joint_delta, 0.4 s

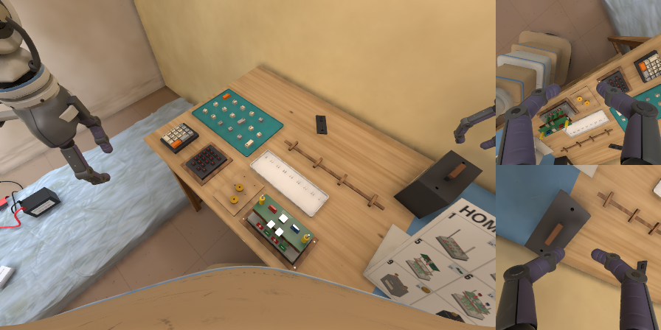R joints 126 55 -135 77 -80 22 34, 392 -517 267, 0 0 -100, 31 95 0, 34, tips 0 -26 146, 0 25 147. L joints 137 39 -118 131 -69 29 13, 299 261 324, 0 0 -100, 97 26 0, 47, tips 0 32 146, 0 -32 147. Torso joints 588. Base. Head 0 57. Camera 86 -1 643, 54 0 -84, 0 -100 0

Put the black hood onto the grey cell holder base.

R340527534358580477736501t500500500i500500499 L500500500499500500500499t500500500i500500500 B500500500
